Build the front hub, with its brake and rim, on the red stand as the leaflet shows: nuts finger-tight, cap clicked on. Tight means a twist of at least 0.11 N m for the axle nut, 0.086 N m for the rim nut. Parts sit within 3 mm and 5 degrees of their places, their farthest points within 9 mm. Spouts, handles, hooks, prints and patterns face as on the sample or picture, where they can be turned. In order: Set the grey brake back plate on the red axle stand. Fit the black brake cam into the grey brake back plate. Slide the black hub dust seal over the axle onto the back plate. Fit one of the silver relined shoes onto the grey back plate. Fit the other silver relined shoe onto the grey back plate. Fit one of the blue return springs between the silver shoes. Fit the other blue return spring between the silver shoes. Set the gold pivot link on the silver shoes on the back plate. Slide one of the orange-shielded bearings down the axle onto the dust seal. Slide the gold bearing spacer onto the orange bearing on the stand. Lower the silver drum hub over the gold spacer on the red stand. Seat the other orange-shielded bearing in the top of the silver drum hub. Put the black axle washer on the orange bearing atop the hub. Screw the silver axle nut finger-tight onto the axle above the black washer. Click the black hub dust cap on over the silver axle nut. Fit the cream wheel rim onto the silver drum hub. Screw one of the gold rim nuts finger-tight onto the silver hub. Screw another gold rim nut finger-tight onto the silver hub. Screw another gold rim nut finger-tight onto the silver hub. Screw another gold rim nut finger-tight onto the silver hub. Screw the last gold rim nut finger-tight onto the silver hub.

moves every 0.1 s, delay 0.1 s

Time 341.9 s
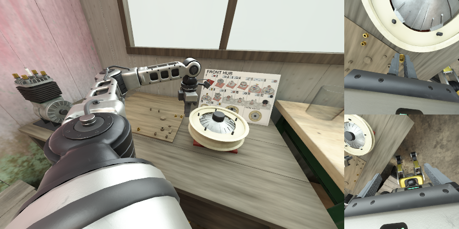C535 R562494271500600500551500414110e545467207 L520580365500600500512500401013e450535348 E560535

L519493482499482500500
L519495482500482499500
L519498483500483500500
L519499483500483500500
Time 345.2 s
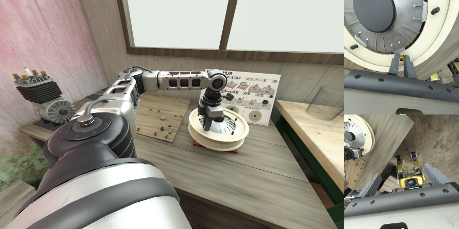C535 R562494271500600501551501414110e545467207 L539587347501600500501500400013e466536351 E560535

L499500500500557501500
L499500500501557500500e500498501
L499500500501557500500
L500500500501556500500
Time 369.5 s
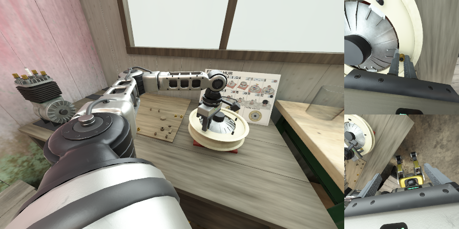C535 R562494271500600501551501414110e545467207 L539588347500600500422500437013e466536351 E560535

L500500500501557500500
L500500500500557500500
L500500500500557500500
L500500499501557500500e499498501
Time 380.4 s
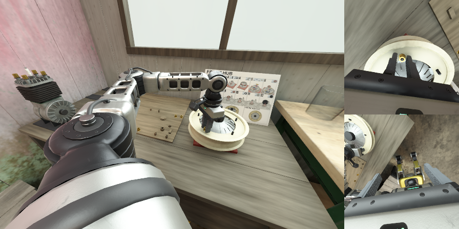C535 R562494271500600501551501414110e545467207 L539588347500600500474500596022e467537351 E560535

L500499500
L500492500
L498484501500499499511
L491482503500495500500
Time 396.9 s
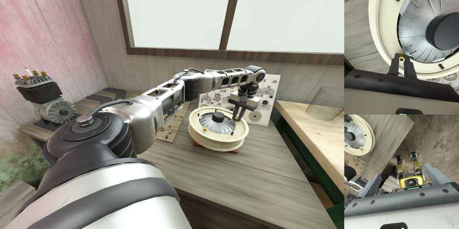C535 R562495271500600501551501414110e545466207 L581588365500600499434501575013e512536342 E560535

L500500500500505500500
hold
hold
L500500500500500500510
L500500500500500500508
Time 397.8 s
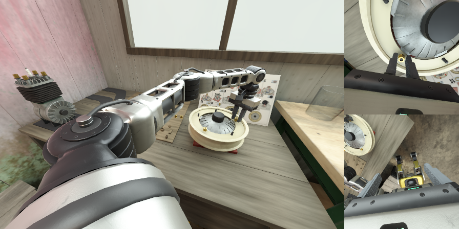C535 R562495271500600501551501414110e545466207 L581588365500600500448500586021e513536342 E560535

L500500500500449500500
L500500500500444500500e498499501
L500500500500443500500
L500500500500443500500
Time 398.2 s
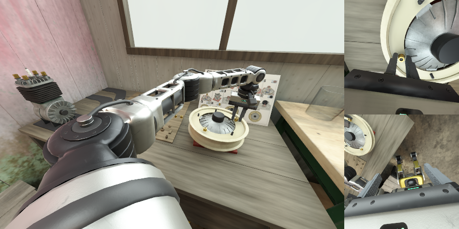C535 R562494271500600501551501414110e545466207 L581588365500600500408500538021e512536342 E560534

L500500500499443500500e499499501
L500500500499443500500
L500500500500442500500
L500500500500442500500
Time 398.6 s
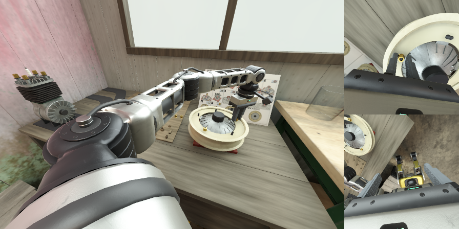C535 R562494271500600501551501414110e545466207 L581588365501600499410500457021e512535342 E560535

Re500501500 L500500500500443500500e500498500
L500500500499443500500
L500500500499443500500
L500500500499443500500
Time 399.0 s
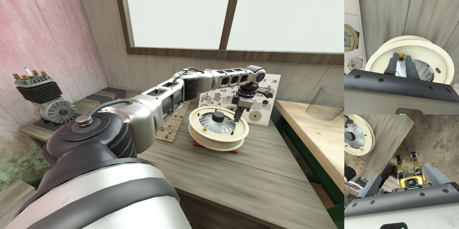C535 R562494271500600501551501414110e545466207 L581587365501600500472500404021e512535342 E560535

L500500500500443500500
Re500501500 L500500500500443500500e500498500
L500500500499443501500
L500500500499442500500
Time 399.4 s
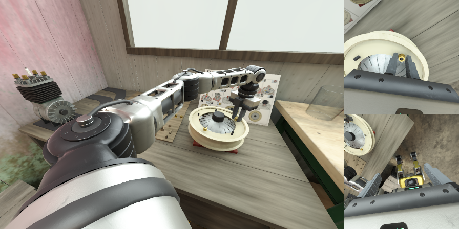C535 R562494271500600501551501414110e545466207 L581587365501600500552500415021e512536342 E560534

L500500499500442500500
L499500500500443500500e499499502
L500500500500456500500
L500500500500477500500
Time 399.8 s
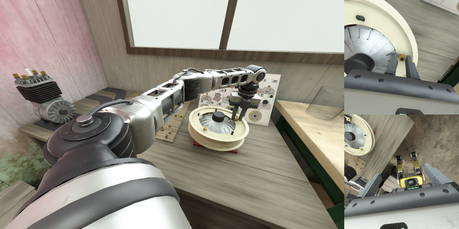C535 R562494271500600500551500414110e545467207 L581587365501600500596499472021e512536342 E560535

hold
L500500500
L500500500500501500479
hold
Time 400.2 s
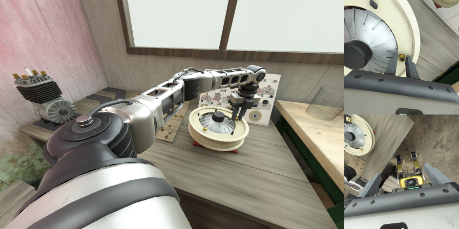C535 R562494271500600501551501414110e545467207 L581587365500600500600500502021e512535342 E560535

hold
hold
L499500500500511500500
L499500500500531500500
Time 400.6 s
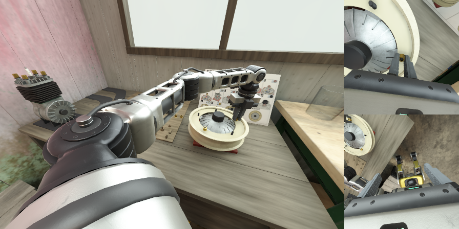C535 R562494271500600501551501414110e545467207 L581587365501600500600499502013e512535342 E560535

L499500500500546500500
L499500500500552500500
L499500500500553500500e501498501
L500500500500553500500
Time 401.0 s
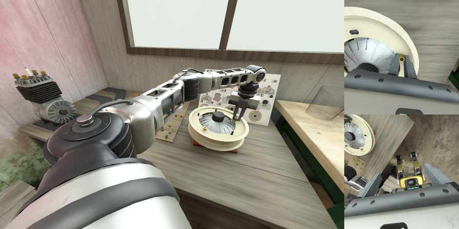C535 R562494271500600501551501414110e545467207 L581587365501600500579499439013e512536342 E560535

L500500500500552500500
L500500500501552500500
L499500500501552500500e499499502
L499500500500552500500
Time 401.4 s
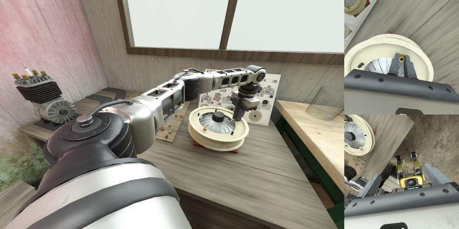C535 R562494271500600501551501414110e545466207 L581587365500600500515500401013e512536342 E560535

L500500500500552500500
L500500500500552500500e499499501
L500500500500552500500
L500500500501552500500
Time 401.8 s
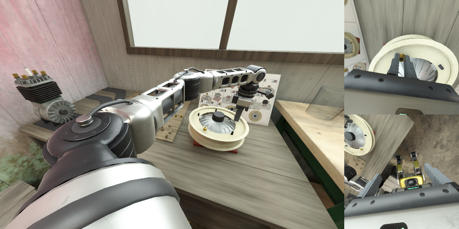C535 R562494271500600501551501414110e545467207 L581587365500600499443500418013e513535342 E560535

L500500500501552499500
L499500500500552499500e498499502
L499500500500552500500
L499500500500552500500
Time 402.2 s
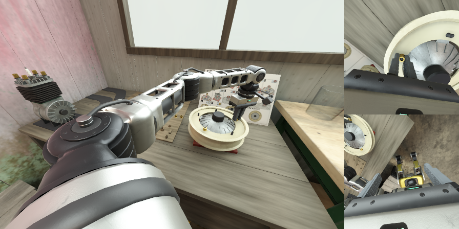C535 R562494271500600501551501414110e545467207 L581588365500600500402500480013e512536342 E560535

L499500500500552500500
L499500500500552500500e499498501
L499500500500552500500
L499500500500552500500
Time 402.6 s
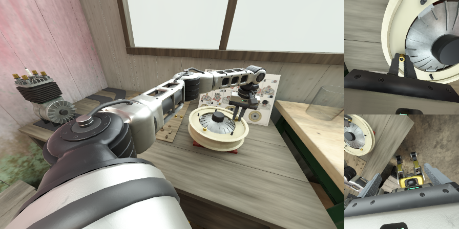C535 R562494271500600501551501414110e545466207 L581588365500600500415500553013e512536342 E560535

L499500500500541500500
L499500500500520499500
hold
L499500501500501500500
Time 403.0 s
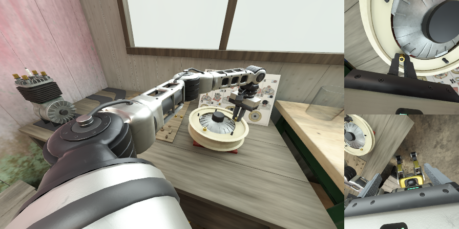C535 R562494271500600501551501414110e545466207 L581588365501600500448501586013e512536342 E560535

L499500501500500500500
hold
L499500500500499500510
L499500500500499500508
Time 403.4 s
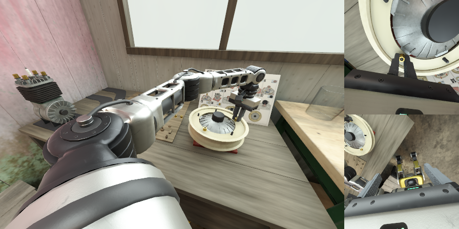C535 R562494271500600501551501414110e545466207 L581588365501600500449501586013e512536342 E560535

hold
hold
L501501500500487500500
Re500501500 L500500500500465500500e500497500
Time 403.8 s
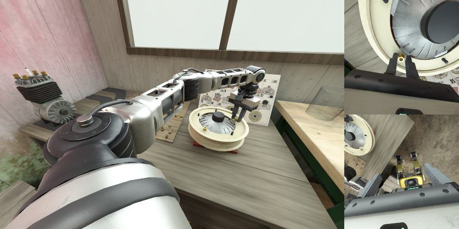C535 R562494271500600501551501414110e545466207 L581588365501600500447501585021e512536342 E560535

L500500500500449500500
L500499501500444500500
L500500500499443500500
L500500500499443500500
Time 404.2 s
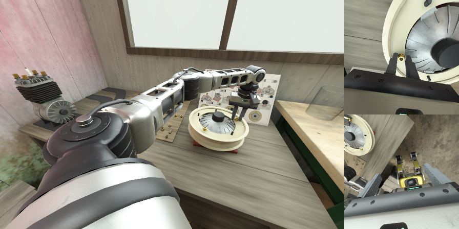C535 R562494271500600501551501414110e545466207 L581588365501600500404501528021e512535342 E560535

Re500501500 L500500500500443500500e500498500
L500500500500443501500
L500500500500443500500
L500500500499442500500
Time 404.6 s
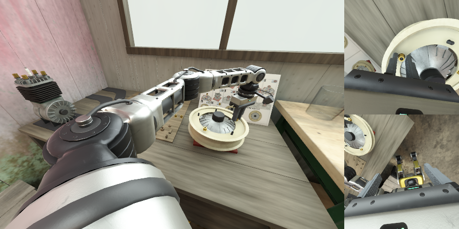C535 R562494271500600501551501414110e545467207 L581587365500600500415500448021e512535342 E560535

L500500500499442500500e500499501
L500500500500443500500
L500500500500443500500
L500500500499443500500
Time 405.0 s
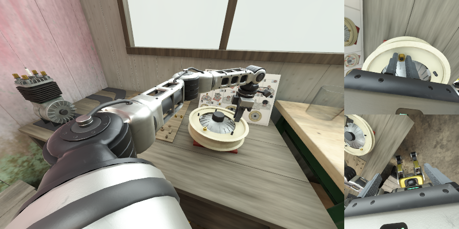C535 R562494271500600500551501414110e545467207 L581588365501600500482500402021e512535342 E560535

L500500500499443500500e501499501
L500500499500443501500
L500500500500443500500
L500500500500443500500
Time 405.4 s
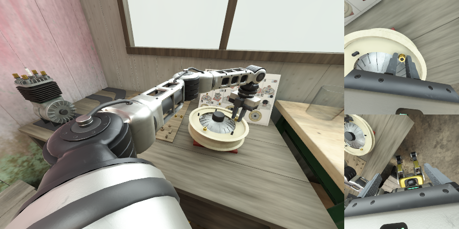C535 R562494271500600501551501414110e545467207 L581587365500600500552500415021e512535342 E560535

L500500500499442500500e500498501
L500500500499442500500
L500500500500455500500
L500501500500478500500
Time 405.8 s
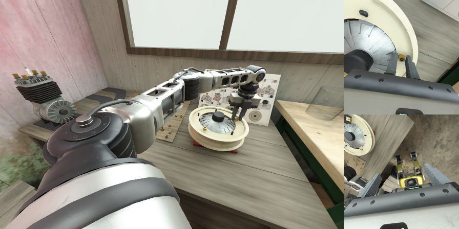C535 R562494271500600501551501414110e545467207 L581587365500600500600499491021e512535342 E560535

L500500500
hold
L500500500500500500479
L500500500
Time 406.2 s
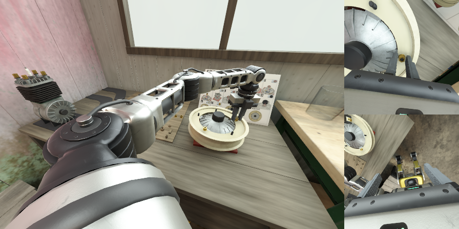C535 R562494271500600501551501414110e545467207 L581588365501600500600499502021e512536342 E560535

hold
hold
L499500500500513500500
L499500500500535500500
L499500500500551500500
